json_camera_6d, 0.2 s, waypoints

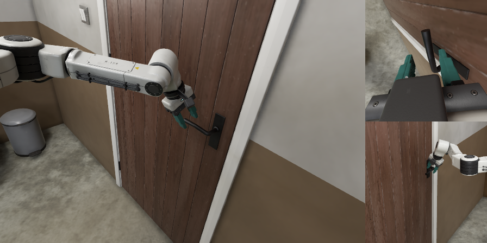R 20 -8 720, 33 66 68, 70 -65 29, 46. Camera 1442, 11 -82 -56
{"arm": {"position": [0.020, -0.008, 0.720], "rotation": [-0.634, -0.377, 0.675, 0.699, -0.654, 0.290], "gripper": 0.046}}

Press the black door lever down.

{"arm": {"position": [0.031, 0.010, 0.744], "rotation": [-0.664, -0.349, 0.661, 0.661, -0.687, 0.302], "gripper": 0.046}}
